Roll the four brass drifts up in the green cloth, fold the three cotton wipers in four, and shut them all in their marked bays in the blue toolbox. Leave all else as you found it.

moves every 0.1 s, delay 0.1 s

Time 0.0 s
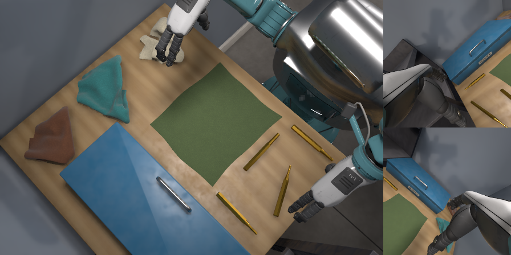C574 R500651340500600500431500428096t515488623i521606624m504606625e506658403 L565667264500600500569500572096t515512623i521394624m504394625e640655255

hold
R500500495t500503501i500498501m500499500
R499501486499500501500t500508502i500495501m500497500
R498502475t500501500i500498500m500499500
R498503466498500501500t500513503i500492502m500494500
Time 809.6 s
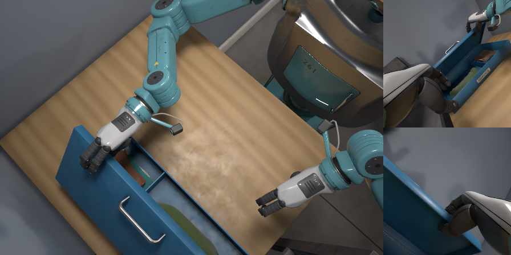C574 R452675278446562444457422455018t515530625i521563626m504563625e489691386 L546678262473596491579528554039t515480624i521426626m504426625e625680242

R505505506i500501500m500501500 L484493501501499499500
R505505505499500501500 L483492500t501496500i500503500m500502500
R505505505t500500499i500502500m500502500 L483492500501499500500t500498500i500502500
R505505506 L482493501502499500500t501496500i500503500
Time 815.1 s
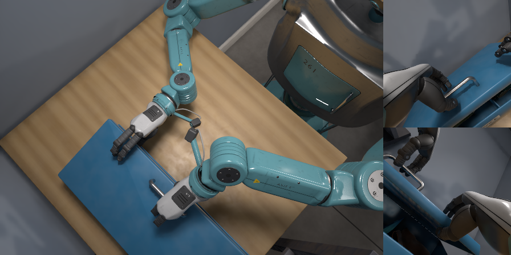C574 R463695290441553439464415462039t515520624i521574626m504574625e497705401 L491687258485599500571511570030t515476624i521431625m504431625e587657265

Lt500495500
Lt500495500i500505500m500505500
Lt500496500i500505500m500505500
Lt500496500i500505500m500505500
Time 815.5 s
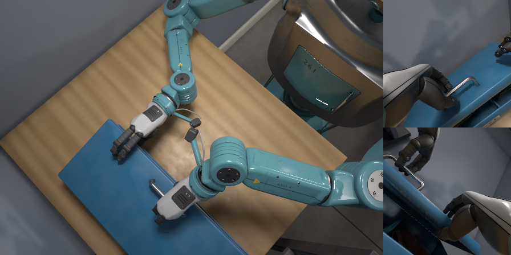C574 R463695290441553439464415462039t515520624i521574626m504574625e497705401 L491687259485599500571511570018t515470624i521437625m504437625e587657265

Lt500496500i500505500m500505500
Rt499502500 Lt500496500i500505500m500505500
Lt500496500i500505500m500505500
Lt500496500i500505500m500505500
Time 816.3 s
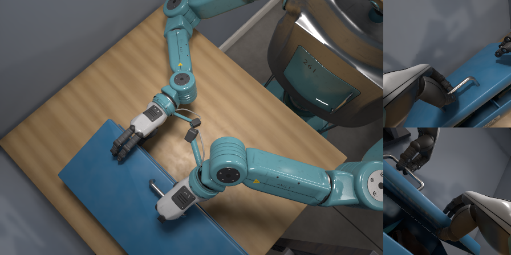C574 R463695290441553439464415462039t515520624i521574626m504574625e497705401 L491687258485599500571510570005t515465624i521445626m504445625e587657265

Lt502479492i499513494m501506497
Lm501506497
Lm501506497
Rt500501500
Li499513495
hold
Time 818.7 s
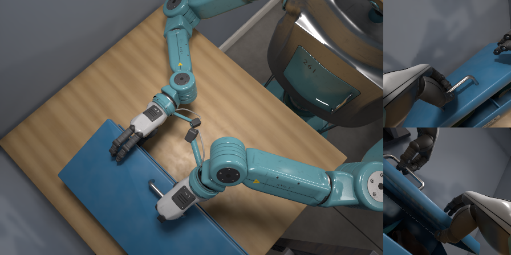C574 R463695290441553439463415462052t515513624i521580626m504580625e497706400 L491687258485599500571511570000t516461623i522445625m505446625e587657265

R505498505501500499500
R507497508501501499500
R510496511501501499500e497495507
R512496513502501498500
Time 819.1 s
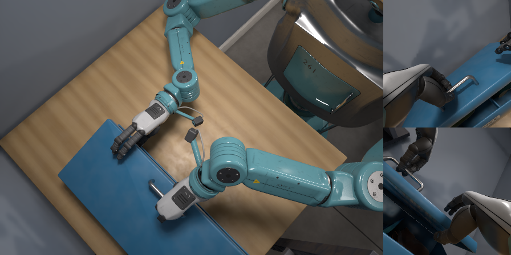C574 R465694292441554440462416462057t514511624i522583626m504583625e496705403 L491687258485599500570511570000t516461623i522445625m505446625e587657265

R513495514502501498500
R513495515502501498500
R513496514502502498500
R511497512503502498500
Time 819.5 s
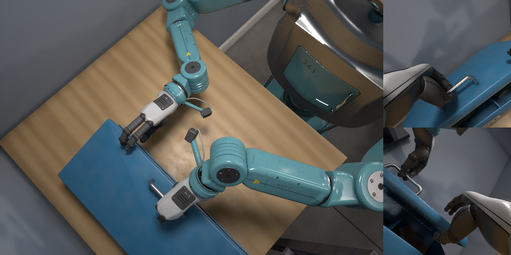C574 R470692298442557442459418460057t514511624i522583626m504583625e496703406 L491687258485599500570511570000t516461623i522445625m505446625e587657265

R508497511503502497500
R507497511503503496500
R506498511504504495500
R505498511505504495500
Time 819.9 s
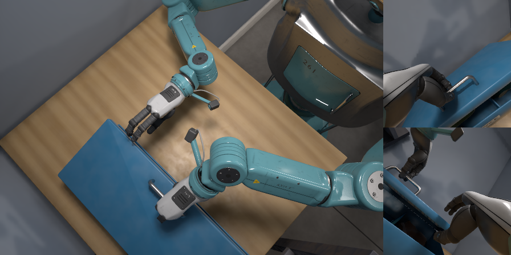C574 R474692303443563447453422459057t514511624i522583626m504583625e495702407 L491687258485599500570511570000t516461623i522445625m505446625e587657265

R505498511505504494500
R504499510505504494500
R503499509504504495500
R503499507504504496500
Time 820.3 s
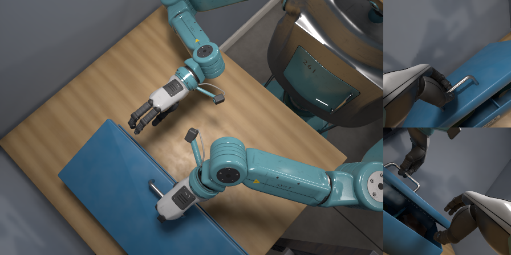C574 R475691307445571455445429456057t514511624i522583626m504583625e494701406 L491687258485599500570511570000t516461623i522445625m505446625e587657265

R502499505503503497500e497495496
R501499503
hold
R501500501500500499500
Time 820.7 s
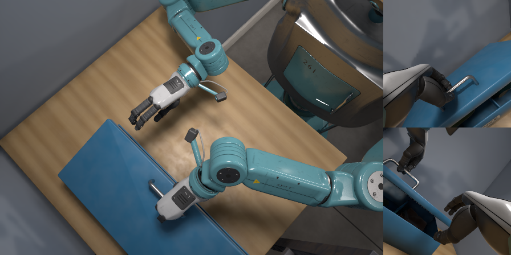C574 R476691309446574459441433456057t514511624i522583626m504583625e493700405 L491687258485599500570511570000t516461623i522445625m505446625e587657265

hold
hold
hold
L501499502e501495499
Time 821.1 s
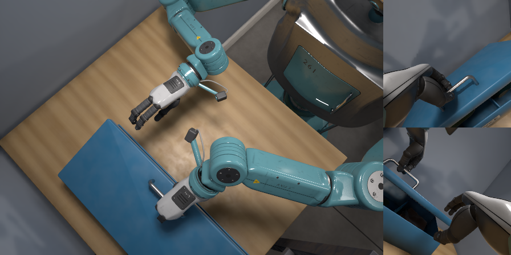C574 R476691309447574459440433456057t514511624i522583626m504583625e493699405 L491687258485599500570511570000t516461623i522445625m505446625e587657265

L501500503e503494498
L502501503e504495497
L502502503499500501500t503485494i498515493
L502502503
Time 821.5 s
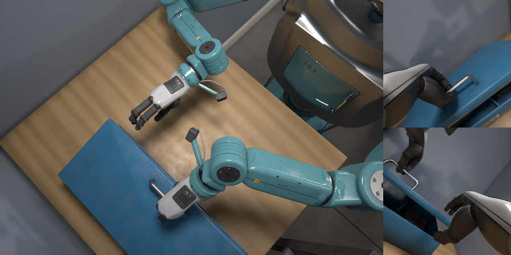C574 R476691309447574459440433456057t514511624i522583626m504583625e493700405 L491688259484599499570512570000t516461623i522446625m505446625e588656264

L503503504
L503504504499500501500
L503504504
L503504503
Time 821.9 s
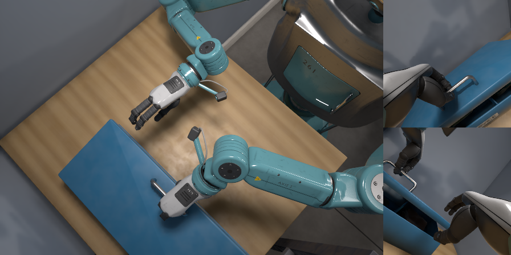C574 R476691309447574459440433456057t514511624i522583626m504583625e493700405 L492690260483599498570513570000t516461623i521446625m505447624e589657263

L502504503
L502504503499500501500
L502504503
L503504503
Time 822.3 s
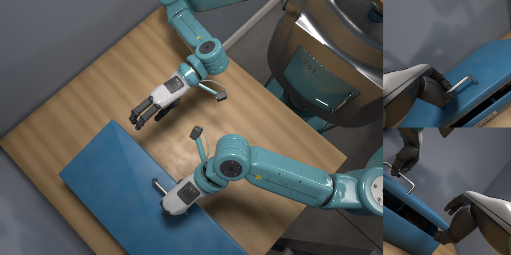C574 R476691309447574459440433456057t514511624i522583626m504583625e493700405 L493692260482598497570515570000t516460623i521446625m505447624e590658262

L502504503499501501500
L502503503
L502503503
L502503503500500500500
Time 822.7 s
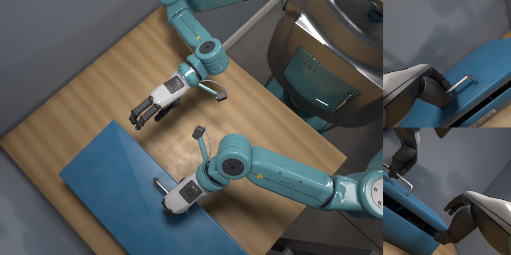C574 R476691309447574459440433456057t514511624i522583626m504583625e493700405 L493694261481598496570516569000t516460623i521446625m505448624e591660261

L502502502
L501501502
hold
hold
L501500501
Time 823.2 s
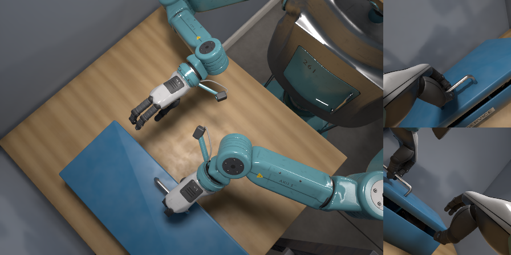C574 R476691309447574459440433456057t514511624i522583626m504583625e493700405 L494695261481598496570516570000t516459623i521447625m505448624e591660261

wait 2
L501501502499500501500
L502502502
L502503502
hold
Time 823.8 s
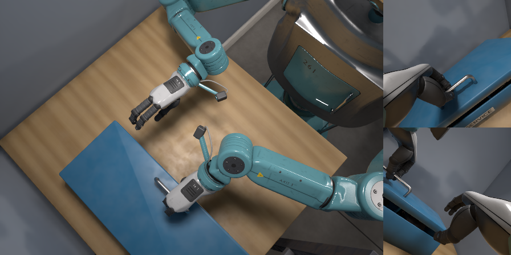C574 R476691309447574459440433456057t514511624i522583626m504583625e493700405 L494696261480598495570518569000t516459623i521447624m505448624e591661260

L501501501
hold
L501501501t501487495i499514494m500502499
hold
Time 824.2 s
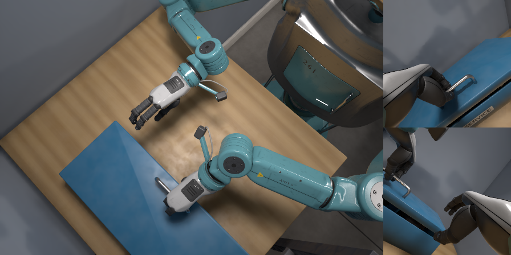C574 R476691309447574459440433456057t514511624i522583626m504583625e493700405 L494697262480598495570518569000t516459623i521447624m505449623e591661260

L501501501499500500500
hold
L501500501
L501500501500500501500
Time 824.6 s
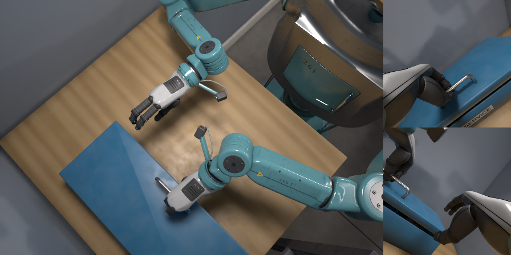C574 R476691310447574459440433456057t514511624i522583626m504583625e493700405 L494697262480598495570518569000t516459623i521447624m505449623e591662260

L501501501
hold
L501500501
L501500501
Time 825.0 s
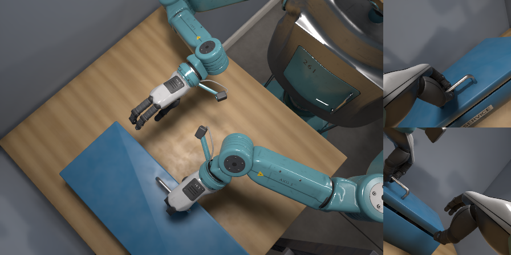C574 R476691310447574459440433456057t514511624i522583626m504583625e493700405 L494698262479598495569519569000t516459623i521448624m505449623e592662260

L501501501
hold
L501500501499500500500
L501500501
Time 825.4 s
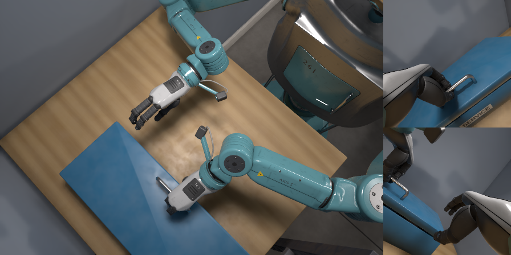C574 R476691310447574459440433456057t514511624i522583626m504583625e493700405 L494699262479598495569519569000t516459623i521448624m505449623e592663259

L500501501
L500500501500500501500
L501500501
L501500501m499501500
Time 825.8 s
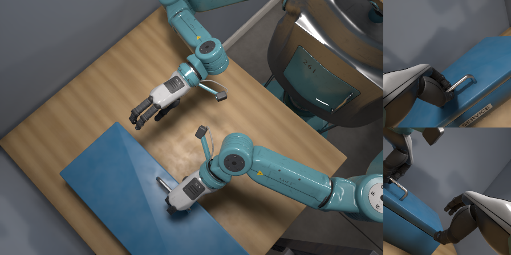C574 R476691310447574459440433456057t514511624i522583626m504583625e493700405 L494699262478597494569520570000t516459623i521448624m505449623e592663259

L501501501
hold
hold
L500499501
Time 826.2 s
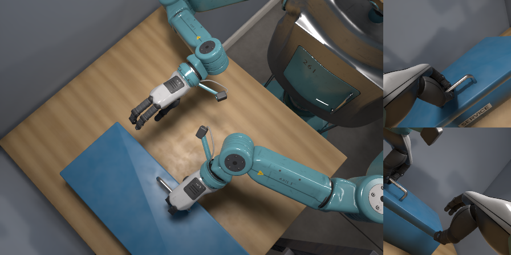C574 R476691310447574459440433456057t514511624i522583626m504583625e493700405 L495700262478597494569520570000t516458622i521448624m504450623e592664259

Lt501487495i498514493
hold
Lt501490496i499511495
Lt501497499i502504499
Lt501501500i503499500m500499500
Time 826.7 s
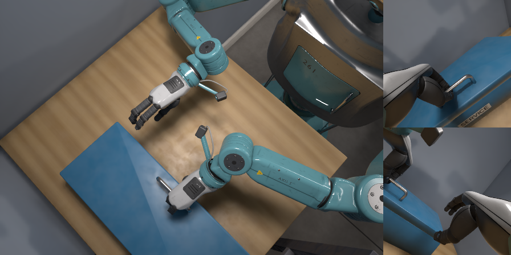C574 R476691310447574459440433456057t514511624i522583626m504583625e493700405 L494700263478597494569520569000t515458622i519448624m504450623e592664259

Lt501502500i502498500m500498500
Lt501502500i501498500m500497500
Lt500503500i501498500m500497500
Lt500503500i501497500m500497500
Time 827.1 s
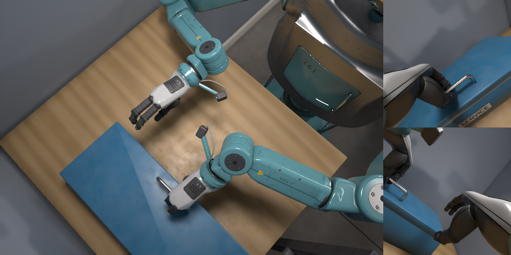C574 R476691310447574459440433456057t514511624i522583626m504583625e493700405 L495700263478597494569520569000t516461623i521444625m504447623e592663259

hold
Lt501500500
Lt500501501i500498501m500495501
Lt500505501i499496500m500493501
Lt499509501i499493500m500490501
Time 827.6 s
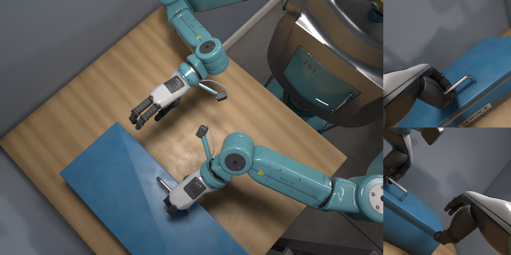C574 R476691310447574459440433456057t514511624i522583626m504583625e493700405 L495700263478597494569520569006t516463623i522441625m504443624e592663259

L500499500t499508501i499493500m500493501
Li500495501m500495501
Lt500503501i500497501m500497501
Lt500504500i500497500m500496500
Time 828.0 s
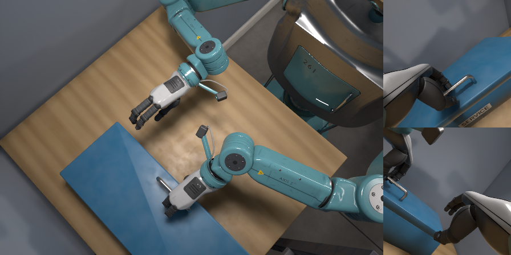C574 R476691310447574459440433456057t514511624i522583626m504583625e493700405 L495699263478597494569520569022t515472624i521434625m504435625e592663259

Li500497500
hold
L500499500t500502500i500498500
L501497500m500499500
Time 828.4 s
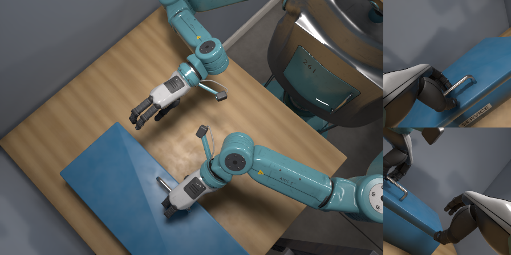C574 R476691310447574459440433456057t514511624i522583626m504583625e493700405 L495699263478597494569520569029t515475624i521431625m504431625e592663259

L501495500
L501492501
L501489501t500501500i500499500m500499500
L501487501
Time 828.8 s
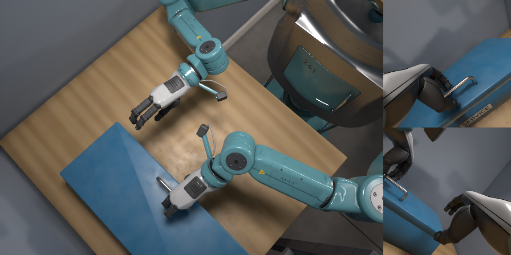C574 R476691310447574459440433456057t514511624i522583626m504583625e493700405 L495697263478597494569520569031t515476624i521430625m504430625e592662259

L501487501t500501500i500499500
L502488502
L502489503t500502500i500499500m500498500e501490500
L504489502i500499500
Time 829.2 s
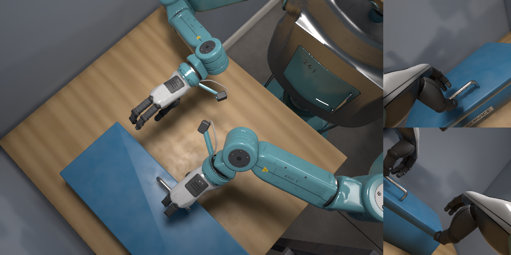C574 R476691310447574459440433456057t514511624i522583626m504583625e493700405 L496691264478597494569520569032t515477624i521429625m504430625e592659259

L507490501499501500500t500502500i500498500m500498500
L513491501
L517490501499502501500t500503500i500497500m501498500
L521490502498502501500i500498500
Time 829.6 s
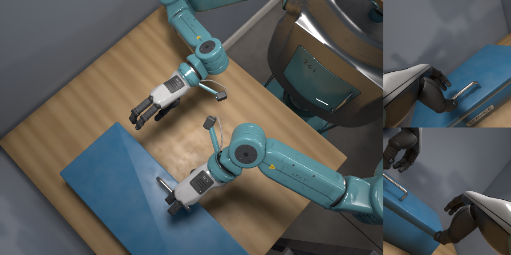C574 R476691310447574459440433456057t514511624i522583626m504583625e493700405 L500687264478597493570521568036t515478624i521428625m504427625e596656256

L524490502498503501500t501503500i500498500m500497500
L527490502498503501500i500498500
L529491501498503501500t500503500i500497500m500497500
L530491501498503501500
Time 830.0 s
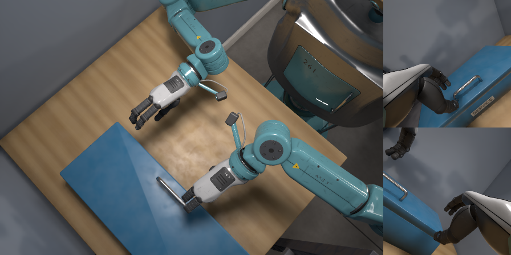C574 R476691310447574459440433456057t514511624i522583626m504583625e493700405 L510683265475596491572525565042t515481624i521425625m504425625e605655249

L530491501498503500500t500503500i500498500m500498500
L530492501498503500500i500498500m500498500e526494487
L529493501498503501500t500502500i500498500m500498500
L527493501498503501500t500502500
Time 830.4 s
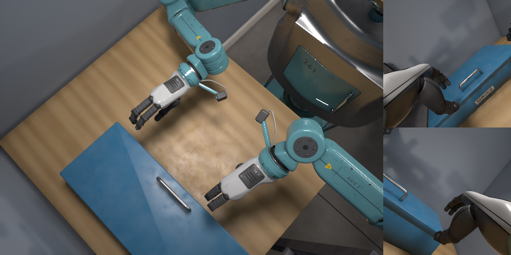C574 R476691310447574459440433456057t514511624i522583626m504583625e493700405 L523679265473596489575528560047t515484624i521422625m504422625e616654244

L525494500499503500500t500502500i500498500m500498500
L522495500499503500500
L518496500499502500500
L512497500499501500500
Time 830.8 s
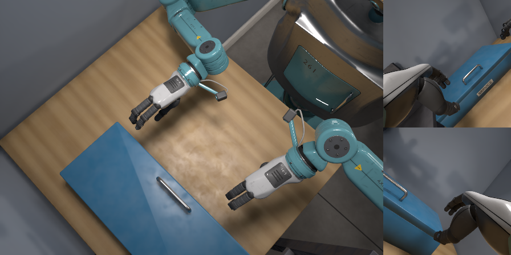C574 R476691310447574459440433456057t514511624i522583626m504583625e493700405 L533677265471595488577531556051t515486624i521420625m504420625e624653241

L507499500
L504500501500501500500
hold
hold
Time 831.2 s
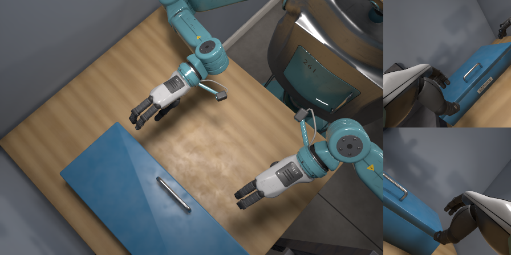C574 R476691310447574459440433456057t514511624i522583626m504583625e493700405 L536676265471595487577531555051t515486624i521420625m504420625e626653240

hold
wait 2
L499501499
hold
hold
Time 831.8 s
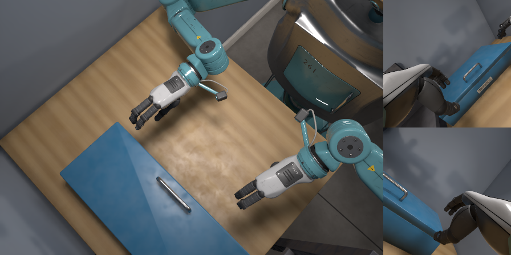C574 R476691310447574459440433456057t514511624i522583626m504583625e493700405 L536676265471595487577531555051t515486624i521420625m504420625e626654240

hold
R500497500e503503499 L500498501
R501491500e510507496 L501492501e497505502
R501484501500500501500e516506495 L501484501e495507504
R501477501e518501494 L501477501e495503506
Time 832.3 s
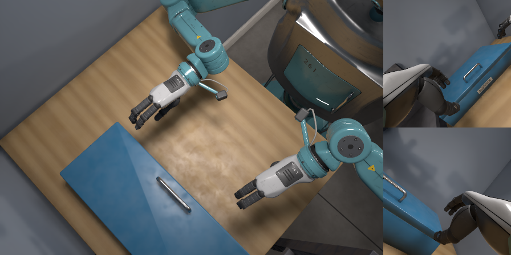C574 R477689310447574459440433456057t514511624i522583626m504583625e497701403 L536674265471595488577531555051t515486624i521420625m504420625e625655241

R500472501e518497491 L500472501499500501500e495497508
R500474501e516494492 L500474500e497494508
R500479500e514491495 L500479499e498492507
R500480499e514490495 L500480499e498491507
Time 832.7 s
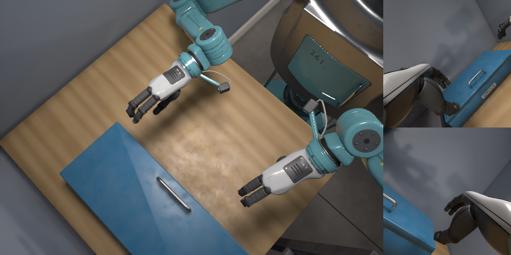C574 R477677310446574459441433456057t514511624i522583626m504583625e504699400 L536663266470595487577532555051t515486624i521420625m504420625e624653244

R500479499e514490494 L500479500e498491508
R500480500e514489495 L500479500e497491508
R499480500e515490495 L500481500e497492508
R499481500e517491493 L499482500e497493509
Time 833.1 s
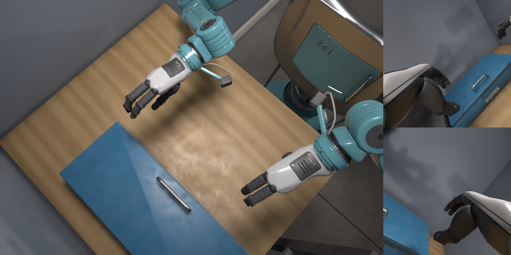C574 R477669310446574459441433456057t514511624i522583626m504583625e510694397 L536654266470595487577532555051t515486624i521420625m504420625e623649248

R500485499e519493494 L499485499e497496509
R500493499e520497495 L499492499501500499500e497502509
Re514502495 Le496506506
hold
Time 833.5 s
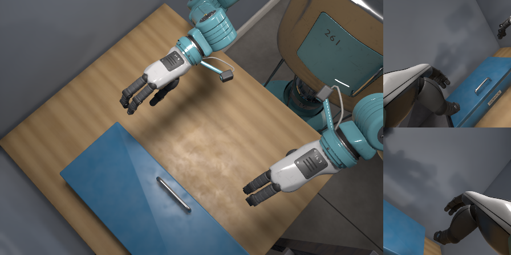C574 R477664310446574459441433456057t514511624i522583626m504583625e517693395 L536649265471595488577531555051t515486624i521420625m504420625e622649251

R499500500
R500499500500500500500 L500499500
hold
R500499500
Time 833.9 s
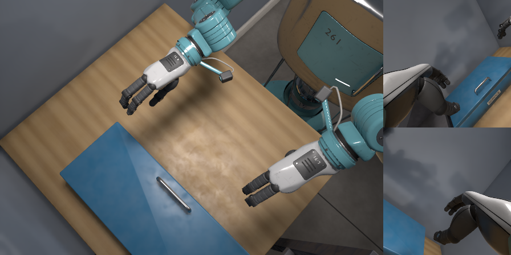C574 R476664310446574459441433456057t514511624i522583626m504583625e517693395 L536649265471595488577531555051t515486624i521420625m504420625e622650251

hold
hold
L500499500
hold
